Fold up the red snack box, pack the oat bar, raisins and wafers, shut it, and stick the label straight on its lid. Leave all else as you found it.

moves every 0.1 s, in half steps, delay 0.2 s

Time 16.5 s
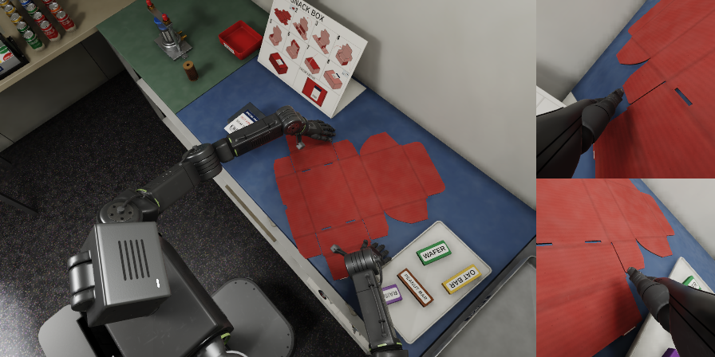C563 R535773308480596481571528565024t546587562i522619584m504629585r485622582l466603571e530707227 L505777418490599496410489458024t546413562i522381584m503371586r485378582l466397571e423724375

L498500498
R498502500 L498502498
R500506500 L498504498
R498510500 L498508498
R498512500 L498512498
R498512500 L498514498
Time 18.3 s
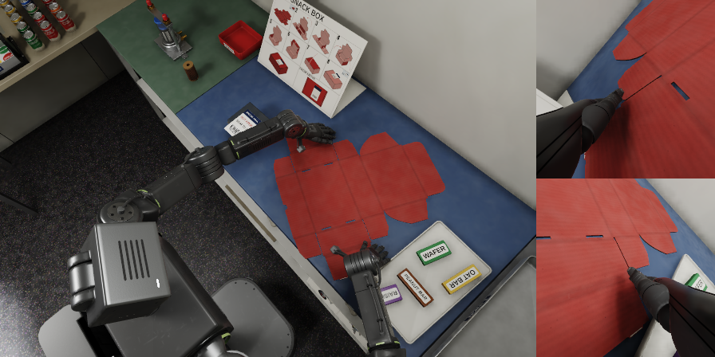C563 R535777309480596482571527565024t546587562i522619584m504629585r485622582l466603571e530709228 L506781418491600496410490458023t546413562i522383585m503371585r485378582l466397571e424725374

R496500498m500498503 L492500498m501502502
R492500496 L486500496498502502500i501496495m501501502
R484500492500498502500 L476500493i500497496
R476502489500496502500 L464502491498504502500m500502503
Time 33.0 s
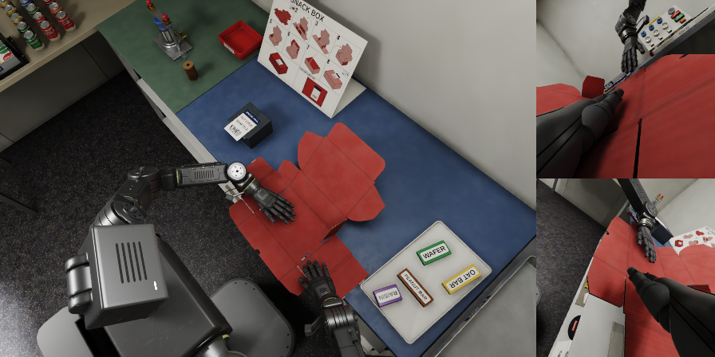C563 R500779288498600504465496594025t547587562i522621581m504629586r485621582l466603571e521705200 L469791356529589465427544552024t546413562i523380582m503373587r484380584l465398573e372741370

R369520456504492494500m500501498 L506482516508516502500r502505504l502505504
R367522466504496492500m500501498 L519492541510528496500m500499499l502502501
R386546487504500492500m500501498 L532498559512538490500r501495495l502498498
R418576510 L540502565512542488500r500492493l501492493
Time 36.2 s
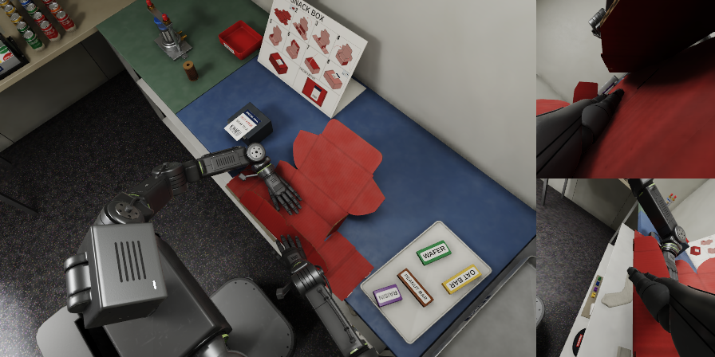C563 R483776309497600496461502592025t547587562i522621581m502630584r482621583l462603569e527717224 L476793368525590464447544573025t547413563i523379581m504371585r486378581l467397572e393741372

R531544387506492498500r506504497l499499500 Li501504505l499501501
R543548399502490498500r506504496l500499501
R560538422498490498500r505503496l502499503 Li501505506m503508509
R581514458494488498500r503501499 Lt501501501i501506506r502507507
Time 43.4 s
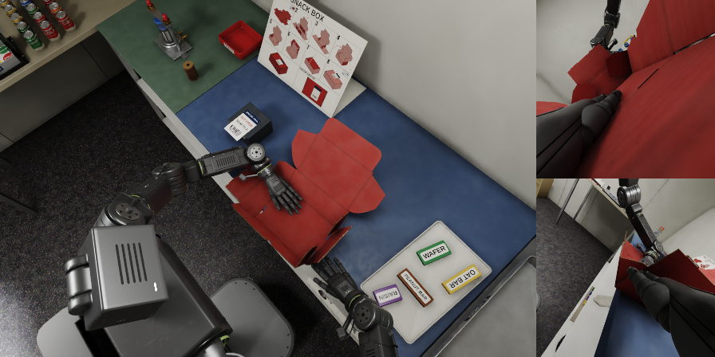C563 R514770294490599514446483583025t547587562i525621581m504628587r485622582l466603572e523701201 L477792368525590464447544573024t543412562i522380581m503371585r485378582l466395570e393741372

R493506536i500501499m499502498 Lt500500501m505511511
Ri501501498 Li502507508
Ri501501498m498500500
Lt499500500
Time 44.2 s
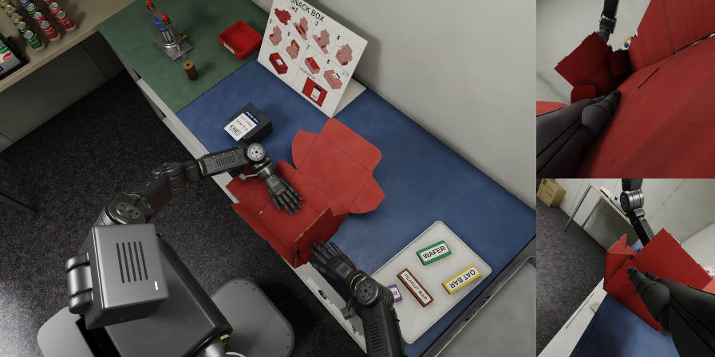C563 R513772304488598515439481577026t547587562i522621581m505631583r485622582l466603572e528705214 L477792368525590464447544573024t542412562i522379581m503371585r485378582l466395570e393741372

R500498498
R506492490500502500500 Li502506506
R517478474500504500500
R531460455502508502500 Lm505512511r503507507
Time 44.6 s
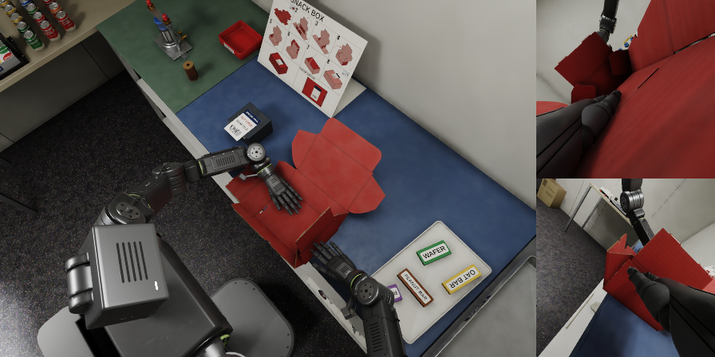C563 R513772304488598514439481577025t547587562i522621581m503630584r485622582l466603572e528705214 L477792368525590464447544573024t542412562i522379581m504371585r485378582l466395570e393741372

R542444435504512502500m501500500 Li502507507
R548434419504520502500m501502498
R540424417502526504500m502502498
R522410439500532510500m501500501 Li502507507
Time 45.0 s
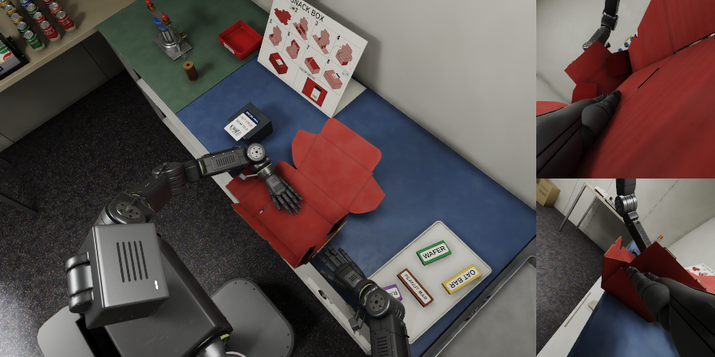C563 R519765296488598517443480580025t547587562i522621581m502629585r485622582l466603572e526702206 L477792368525590464447544573024t542412562i523379581m504371585r485378582l466395570e393741372

R499410472496536514500
R479432517488538512500
R468460553482540509500
R462480579478540505500
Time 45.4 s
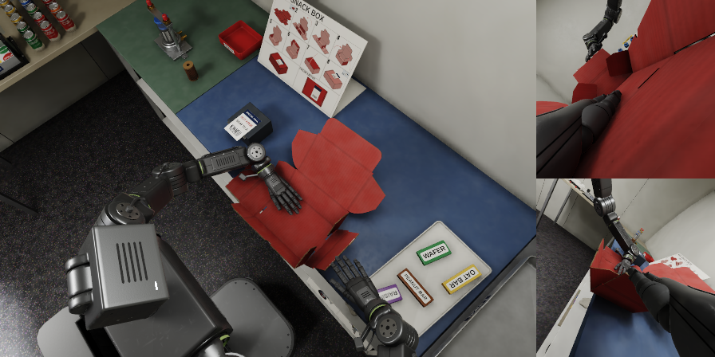C563 R522751287486597518460478589025t547587562i522621581m503630585r485622582l466603572e519694193 L477792368525590464447544573024t542412562i523379581m504371586r485378582l466395570e393741372

R457488589478540505500e544500573
R449490591478540505500e546502583
R440490586478542505500e545496591
R422488576480542507500m500499500e539502593 Li501507507e502498504
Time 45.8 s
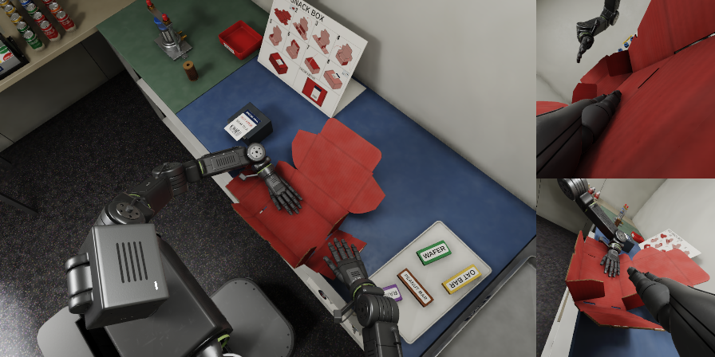C563 R516748299486599509482489598025t547587562i522621581m503629585r485622582l466603572e523694198 L477792368525590464447544573024t542412562i523379581m504371585r485378582l466395570e393741372

R408486565482542509500
R400488555482544511500
R401492547484544514500
R409498543484544516500
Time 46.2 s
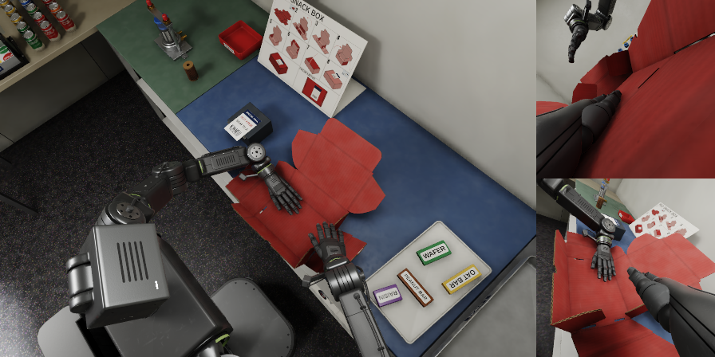C563 R504746310482598500505501600025t547587562i522621581m503628586r485622582l466603572e529694214 L477792368525590464448544573024t542412562i523379581m504371586r485378582l466395570e392741373

R419504538484542516500m500500501
R431510532484540516500
R445514526486536512500
R461514519488528510500
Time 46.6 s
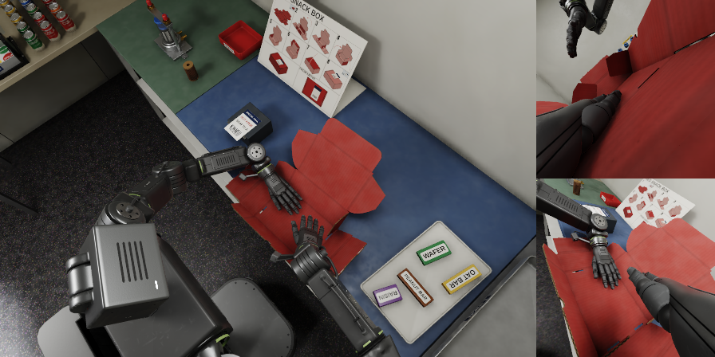C563 R489746317474596495528513595025t547587562i522621581m503629585r485622582l466603572e533697230 L477792368525590464448544573024t542412562i523379581m504371585r485378582l466395570e392740373

R476510511492518506500
R486506506496510504500m500500499
hold
hold
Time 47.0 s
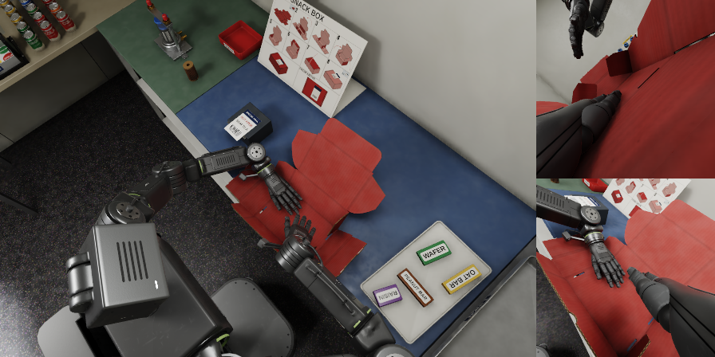C563 R482748320468595493542520589025t547587562i522621581m503628586r485622582l466603572e532700241 L477792368525590464448544573024t542412562i523379581m504371585r485378582l466395570e392740373

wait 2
Rt506496503i499497504m500499502
Rt518477514i498489512m500492508r501496504l501500501
Rt515452530i497482517m500478516r502488511l503497505
Rt490432537i496477517m500474515r503483514l506491510
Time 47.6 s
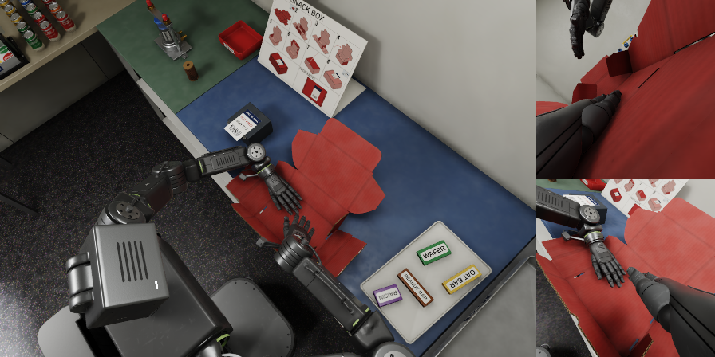C563 R482748320467594493543521588025t548586563i522620582m503628586r485622582l466603572e532700242 L477792368525590464448544573024t542412562i523379581m504371585r485378582l466395570e392740373

Rt452425527m500475510r503474515l507490510 Li501508506
Rt456448513i498487507m500484505l507489509
Rt469472500m500489502r501488505l504493505 Li501508507
Rl502496503
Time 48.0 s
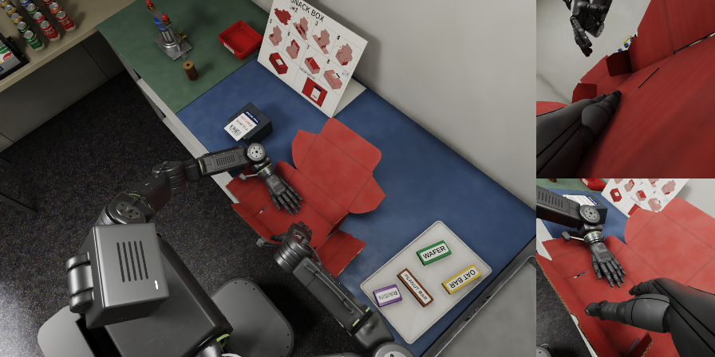C563 R482748320467594493543521588068t545518604i518597601m503600603r488603597l472595580e532700242 L477792368525590464448544573023t542412562i523380581m504371585r485378582l466395570e392740373

Rt494496498
R496510500t497498499 Li501508508
R490526500502500498500 Lr502506506
R480556499e494532508 Li501507507
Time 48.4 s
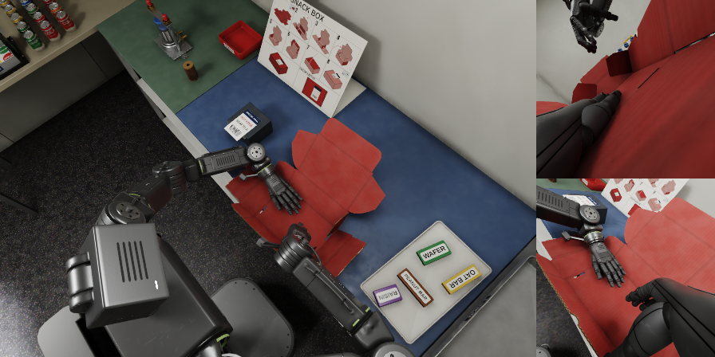C563 R482748320467594493543521588081t514490604i517588605m503590605r489591602l476588585e532700242 L477792368525590464448544573023t542412562i523380581m504371585r485378582l466395570e392740373

R470586501504500496500e488552514 Li501508508
R472608501504500496500e484564510
R480616499e480568503 Lt500500501
R502592510494500502500e486542512
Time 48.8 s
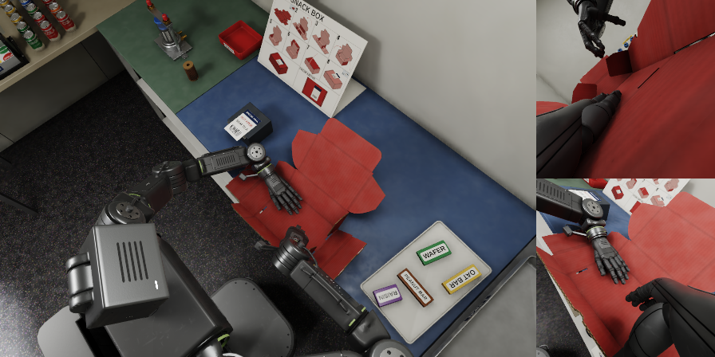C563 R480756320468595494543519588081t513489603i517588605m503590605r489591602l476588586e531705243 L477792368525590464448544573023t542412562i523380581m504371585r485378582l466395570e392740373

R521556525484500508500e493510526 Lm505512512
R537522537474500513500e501482540 Lt500501500i501508509
R543500543470500515500e503470550 Lt499500500
R537498537465500517500t499503501e501470552 Lt500501500i501507508r503506506
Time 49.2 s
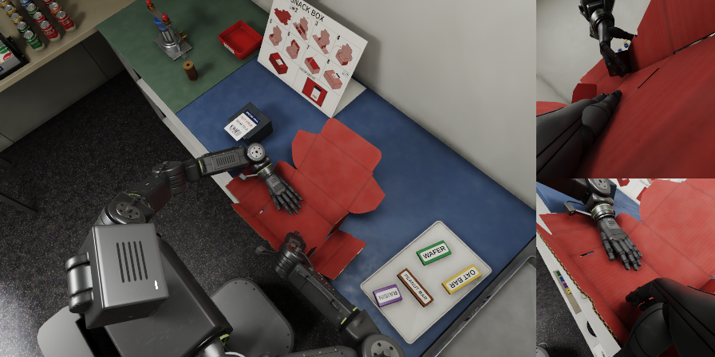C563 R479772322468594492543522588081t513489603i517588605m503589605r489591602l476588586e529713245 L477792368525590464448544573023t543412563i522380581m504371586r485378582l466395570e393740373

R527504525465500517500t498505502 Lt500500501i501507507
R514506514470500515500 Li501506507
R506508506476500513500t499506502 Lt501500500
R502510502484500510500t500506502 Lm506513512
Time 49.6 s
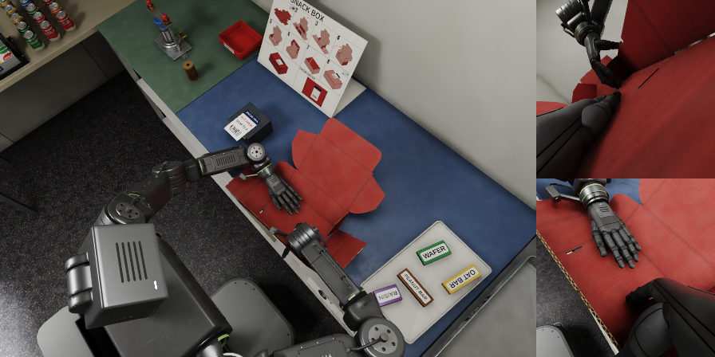C563 R484772327459588475540542582081t513486602i517588605m503589605r490589603l476588586e529708254 L476792368525590464448544573024t542412563i522379582m504371586r485379582l466395570e393740373

R500512498t500507502m499502500 Lt499500500i501507507
Rr497504499 Lt500501500r503506507
Rt499507502r497505499 Lm506513511
Rr496505499 Lt501500500i502506506
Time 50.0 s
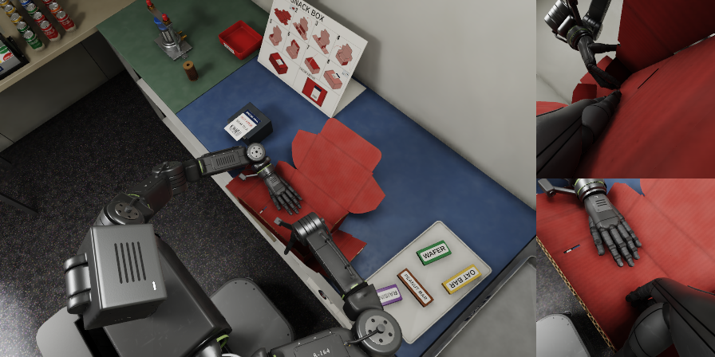C563 R485771328456584467538550578081t513487602i517588605m504588605r491587603l476588586e528707257 L476792368525590464448544573024t542412563i522379582m503371586r485379582l466395570e393740373

Rt499506502m499503500r496506499 Lt503501500m506512510r504505506
Lt502500500r504506506
Rt499507502m499503500r495507499 Lt501500500i502507506r504508508
Rt499508502r495507498 L494514496506502504500m506512511
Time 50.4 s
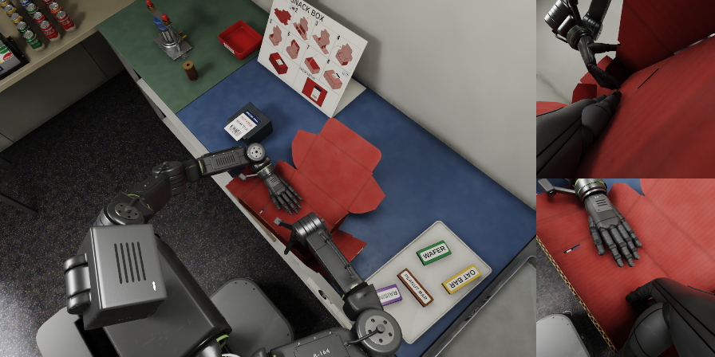C563 R485771328456584468538550578081t513488603i517588605m504588605r491588602l476588586e528707257 L476792368525590464448544573024t542412562i522379581m503371586r485378582l466395570e393740373

Rt499508502m498503500 L494504496506498504500t499500500r504506506
Rt499507502 L494486498508492506500i501508507m506512511
Rm498504500r494508498 L488468506510486508500t502500500i501508507m506512511r503505505
Rt499507502m499504500 L461458529516484512500
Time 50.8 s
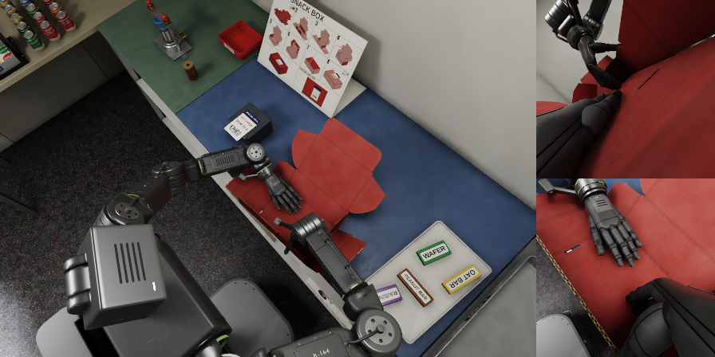C563 R485771328456584468538550578081t513490603i517588605m504589605r491588602l476588586e528707257 L476792368526590464447544572023t543412562i523381582m504372586r485379583l466395570e392740373

Rt500509502r494509498 L434456556520482517500t503501500i500503503r500500499
Rm499504500 L414458576523480523500t502501500i499496497m502503502r498496496
Rr494509497 L406460581525480525500i499494495m496495497r497495495
Rt500506501 L404460581525478527500i499495495m494492493
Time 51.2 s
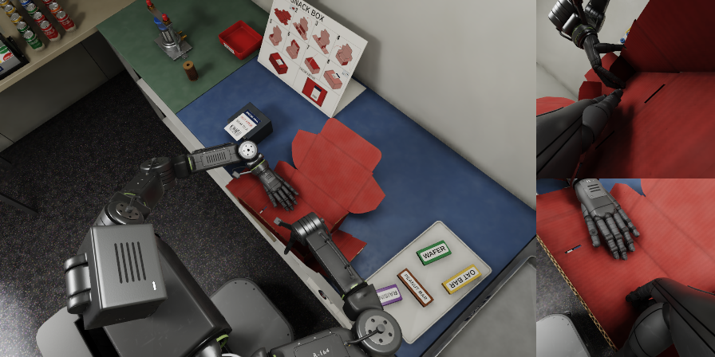C563 R485771328456584467537550578081t512490603i517588605m503589605r490588603l476588586e528707257 L471787372523593472438536570014t545412562i523388589m509383596r488384587l466395570e383737376

Rt500504501m500504500r494510497 L404462579525476529500i500496496m495493493e419422526
Rt500503501r494510497 L410466573523474529500e427422520
Rt500502500m500505500r494511496 L418470566521470529500m499495495
L428474562519470531500i500499499
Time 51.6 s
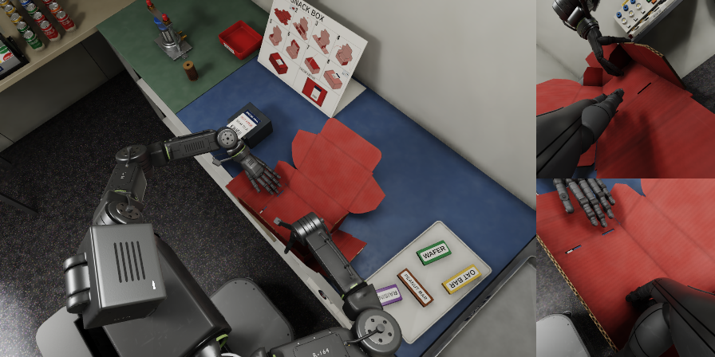C563 R485771328456584468537550578081t512492603i517588605m503589605r490588603l476588586e528707257 L455780386511599489426516565021t547413562i523382583m505376591r485379582l466395570e368725381

L444478560519468531500
Rm501506499r494511496 L484486568515470526500
Rt500501500 L528492573513472520500
L566502576510476516500
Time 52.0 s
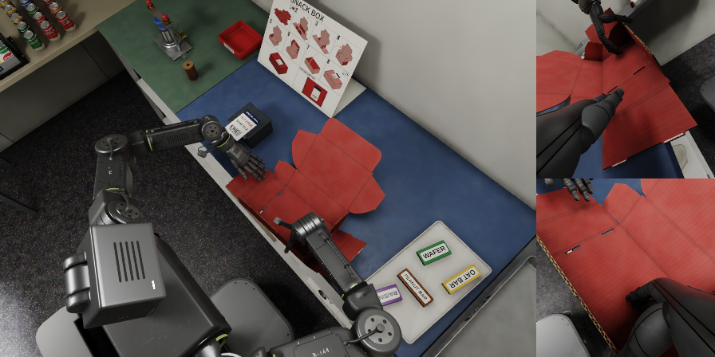C563 R485771328456584467538550578081t513493603i517588605m503588606r489589602l476588586e528707257 L441776397495600501415496552025t547413562i523380581m504371586r485379582l466395570e359714383

Rr495510497 L592506565508478514500
L605510523
L603510477
Rm501506498 L557502450500504496500
